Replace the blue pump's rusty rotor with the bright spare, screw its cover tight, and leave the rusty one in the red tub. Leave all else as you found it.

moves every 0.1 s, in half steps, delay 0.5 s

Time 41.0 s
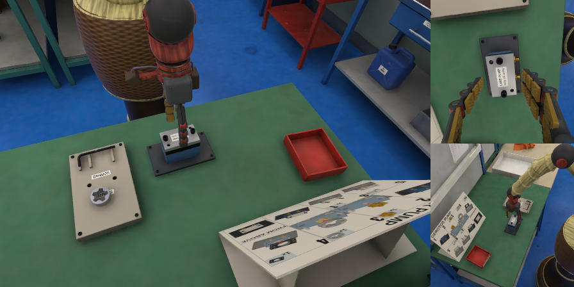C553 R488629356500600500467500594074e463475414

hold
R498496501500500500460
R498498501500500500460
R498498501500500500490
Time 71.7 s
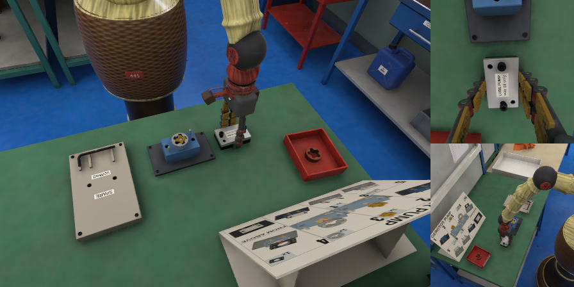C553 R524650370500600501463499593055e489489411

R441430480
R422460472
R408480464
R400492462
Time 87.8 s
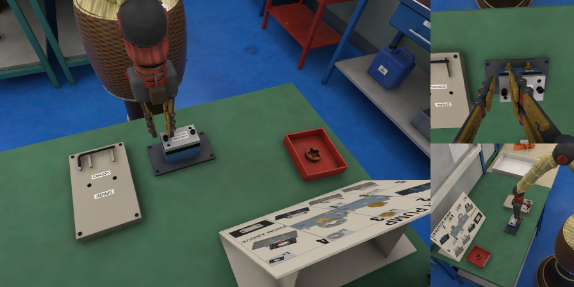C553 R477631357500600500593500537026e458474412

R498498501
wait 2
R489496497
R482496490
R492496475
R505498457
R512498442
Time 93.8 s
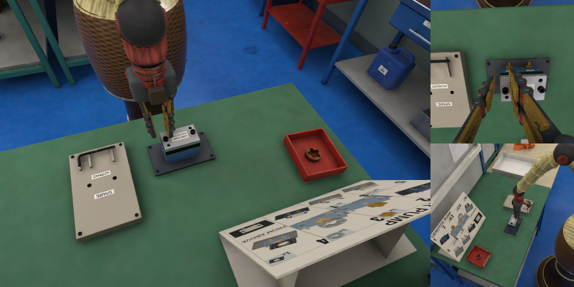C553 R475631357500600500593500537027e457474412

R519500477
R494498536
R475496578
R475496571
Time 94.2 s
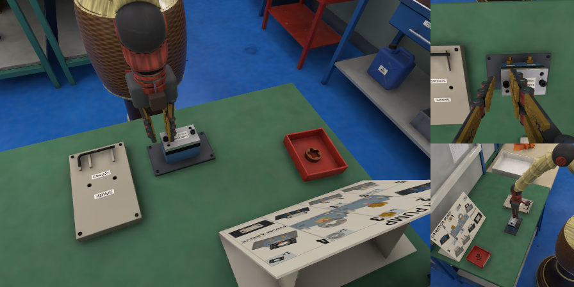C553 R478631352500600502592499539027e458477408

hold
R498498501
hold
hold
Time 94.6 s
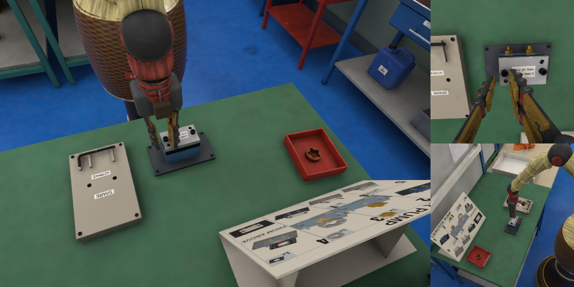C553 R479631351500600501593499537026e460477408

hold
R496490505499494498500
R496482505500482500500
R488472503500466500500
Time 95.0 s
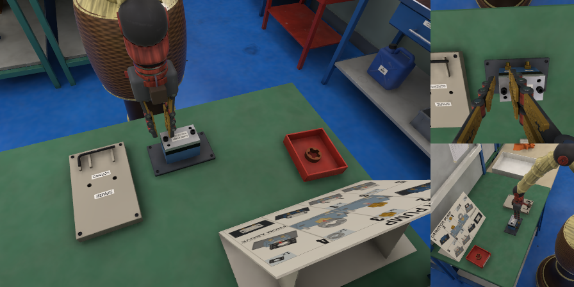C553 R477631357500600500593500537026e458475412

R475470501498448501487
R447474501498430501500
R421482501498416501500
R403494502496410500500
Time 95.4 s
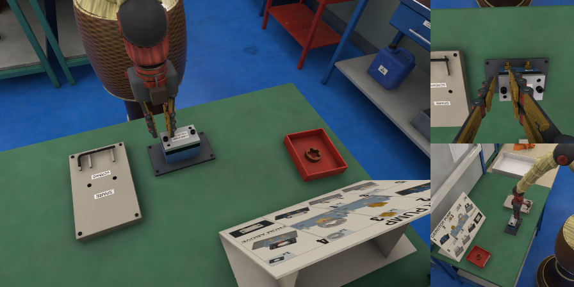C553 R477630357500600500592499540026e458474413

R401502502491414501500
R419508502485432502500
R442510500479450501500
R454512502478462499500
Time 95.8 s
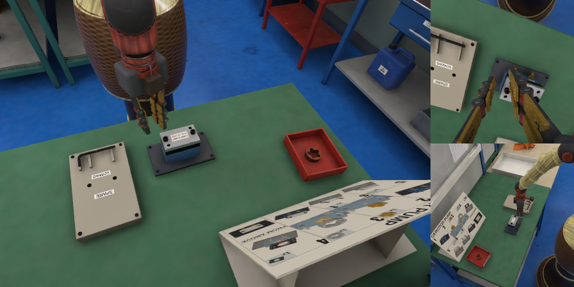C553 R468625357501600499562500579024e452470416

R456512501478464499500e473504505
R456510501478466499500
R459510501478470502500
R462508502478474502500
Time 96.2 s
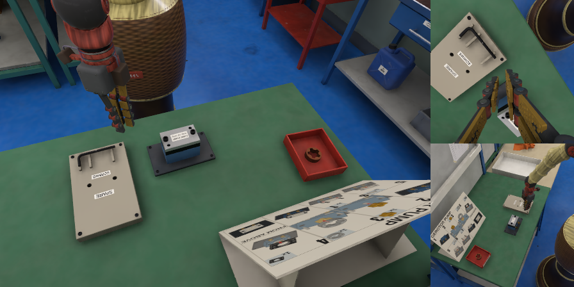C553 R452626357503600493520507598013e445469418

R465508505479476501500
R469508502479476501500
R469510502480476502500
R471512501480478502500
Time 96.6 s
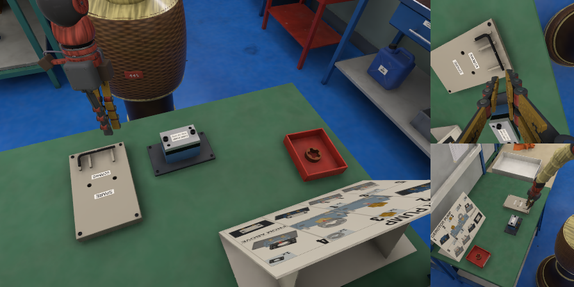C553 R443630356509597478493523597013e437471424

R471510501480478502500
R478506502485484502500
R488500503491492501500
hold
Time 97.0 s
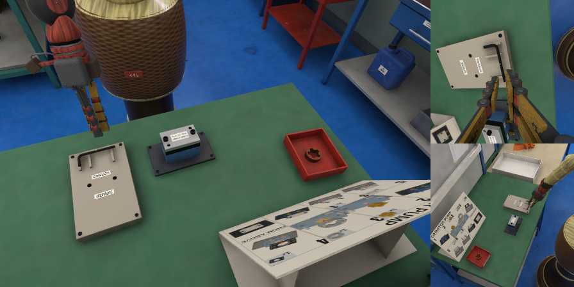C553 R437632357514593466477537590013e434482440

hold
hold
hold
hold
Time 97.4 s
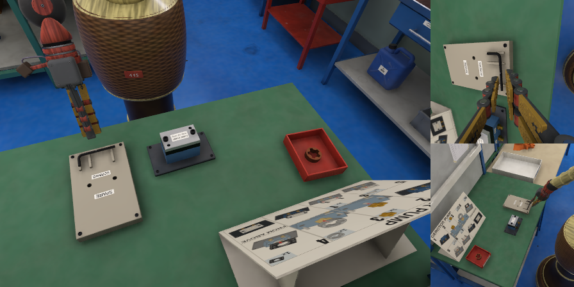C553 R432634356517589458467545583013e433492451

hold
hold
R503502501
R507510496501500502500
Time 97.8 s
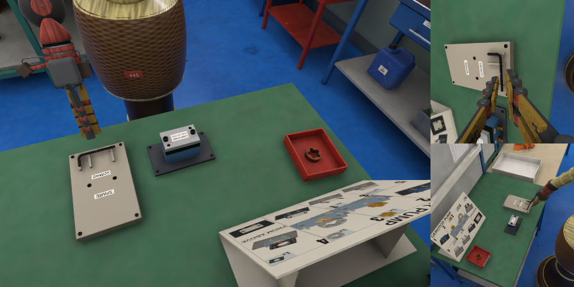C553 R432634356517589458467546583013e433492451

R511518491
R512524486
R512524486503500501500
R508514493
hold
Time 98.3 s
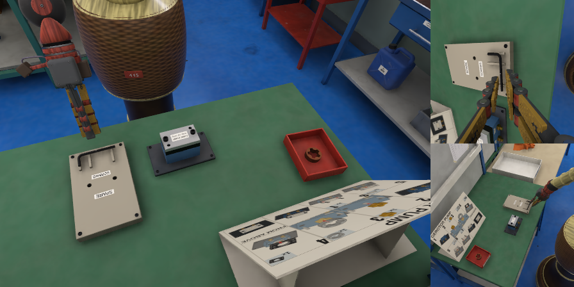C553 R433635356517589458467545583013e433493450

hold
hold
hold
hold
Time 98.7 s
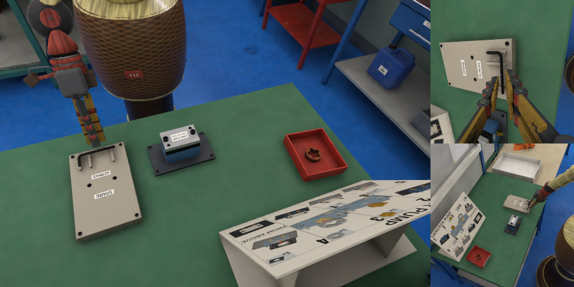C553 R435640353516590459467544583013e433495445

hold
R497498499
hold
R500498500
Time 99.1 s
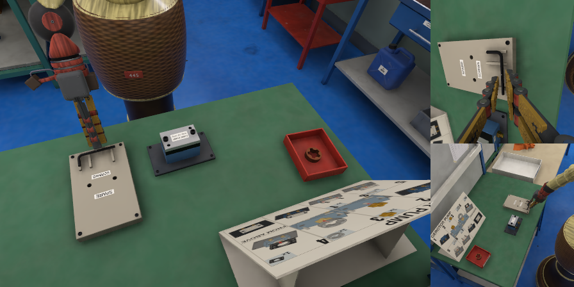C553 R435640353516590460467544584013e434495444

hold
hold
hold
hold
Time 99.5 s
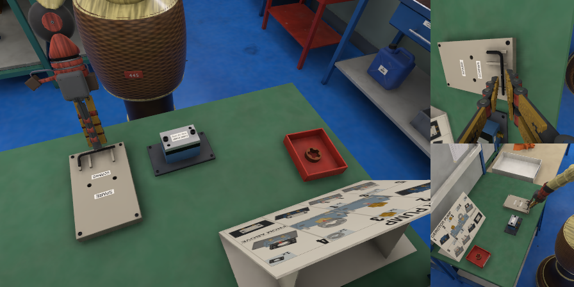C553 R435640353516590460467543584013e433495444

Re500502500
R498494501e499504503
Re499504503
Re500502500
R499498503e499502498
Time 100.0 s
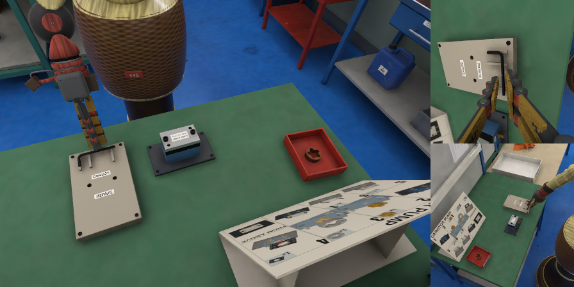C553 R436640353516590460467543584013e433495444

Re499502498
hold
hold
hold
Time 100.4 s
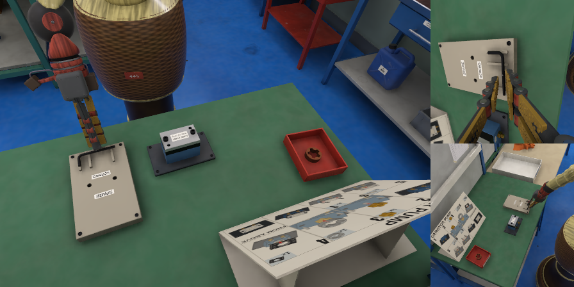C553 R435640353516590460467543584013e434496445

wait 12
R499496503e499502498
Re500504500
Re501504502
R498496501e500504500
hold
hold
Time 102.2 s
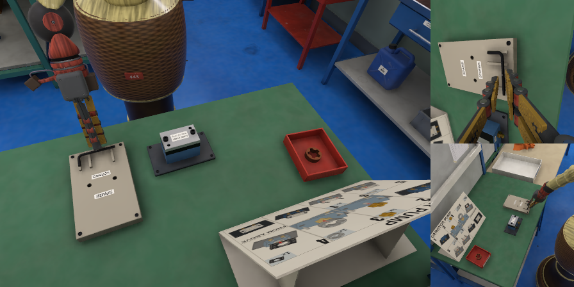C553 R435640353516590460467543584013e434496445

hold
hold
hold
hold
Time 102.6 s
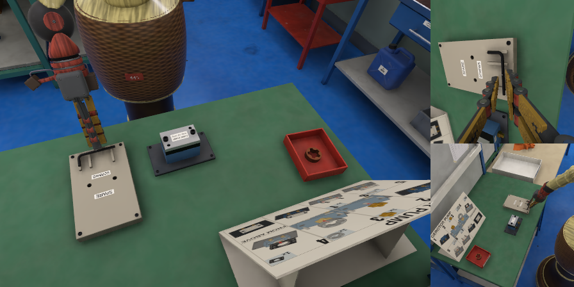C553 R435640353516590460467543584013e434497447

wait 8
R499486503
R499474503
R498456501
R498444501
R498436501
R499440503
